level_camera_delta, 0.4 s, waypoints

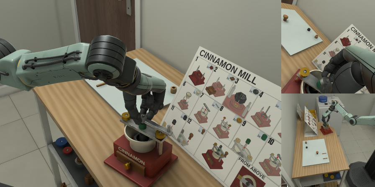R 3 499 647, 3 100 0, 64 -2 77, 14, tips 19 39 148, 31 72 150, 8 72 149, -13 51 68. Base. Camera 668, 0 55 83, 100 0 0

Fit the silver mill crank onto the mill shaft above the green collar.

R500504500500502499486t504516496i497488496m500494497r500500500 B500500500
